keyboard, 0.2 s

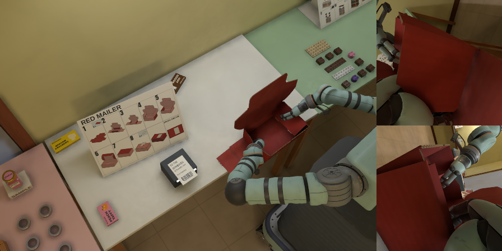R 436 1574 932, -41 87 28, -78 -18 -60, 47, tips 13 11 104, 17 73 105, 3 68 105. L 263 1604 789, -34 84 42, -77 1 -64, 0, tips 13 -33 104, 18 -41 105, 4 -44 104. Base. Camera 2404, -1 87 49, 100 1 0

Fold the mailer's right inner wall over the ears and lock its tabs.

R> f4 w1 i2 l3 x5 thumb 0 2 0 index -1 -1 0 middle 1 2 0
